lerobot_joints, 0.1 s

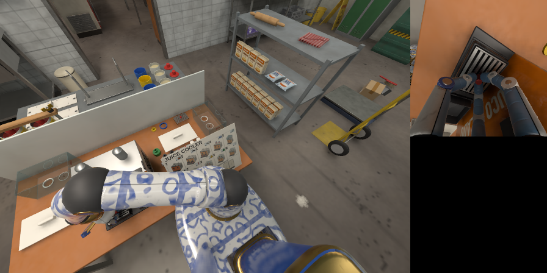R joints -67 61 -1 86 -10 32 74, 292 470 54, 10 -3 -99, 99 3 10, 8, tips 0 -13 146, 11 6 146, -10 6 147. Torso joints 587. Base. Camera 1 117 878, 47 -27 -84, -49 -87 0
{"j1.pos": -67.2, "j2.pos": 61.5, "j3.pos": -0.8, "j4.pos": 85.7, "j5.pos": -10.1, "j6.pos": 32.3, "j7.pos": 73.6, "grip.pos": 6, "thumb_x.pos": 0.0, "thumb_y.pos": -12.6, "thumb_z.pos": 146.1, "index_x.pos": 10.8, "index_y.pos": 5.8, "index_z.pos": 146.1, "middle_x.pos": -9.6, "middle_y.pos": 5.5, "middle_z.pos": 146.6, "t1.pos": 587.3, "forward.pos": 0.0, "left.pos": 0.0, "turn_left.pos": 0.0}

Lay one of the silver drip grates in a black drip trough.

{"j1.pos": -67.1, "j2.pos": 61.5, "j3.pos": -0.8, "j4.pos": 85.8, "j5.pos": -10.1, "j6.pos": 32.2, "j7.pos": 73.6, "grip.pos": 7, "thumb_x.pos": 0.0, "thumb_y.pos": -14.5, "thumb_z.pos": 145.9, "index_x.pos": 12.1, "index_y.pos": 6.4, "index_z.pos": 145.9, "middle_x.pos": -10.2, "middle_y.pos": 5.5, "middle_z.pos": 147.1, "t1.pos": 587.3, "forward.pos": 0.0, "left.pos": 0.0, "turn_left.pos": 0.0}
